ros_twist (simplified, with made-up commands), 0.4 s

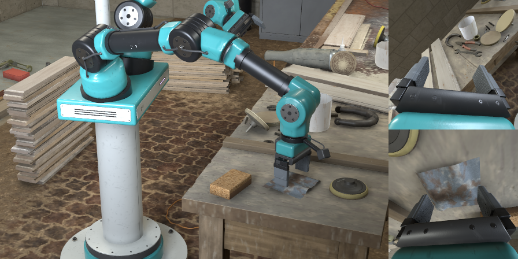R 712 -645 34, 1 1 -100, -46 -89 -1, 94. L 508 46 212, 77 -57 -28, -59 -49 -64, 94. Camera 777 -2198 846, -19 89 -41, 98 21 0

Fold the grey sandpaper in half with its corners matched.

right_twist: {linear: {x: 0.012, y: 0.000, z: -0.005}, angular: {x: -0.02, y: 0.01, z: 0.17}}
right_gripper: {position: 0.055}
left_twist: {linear: {x: 0.000, y: 0.000, z: 0.000}, angular: {x: 0.00, y: 0.00, z: 0.00}}
left_gripper: {position: 0.094}
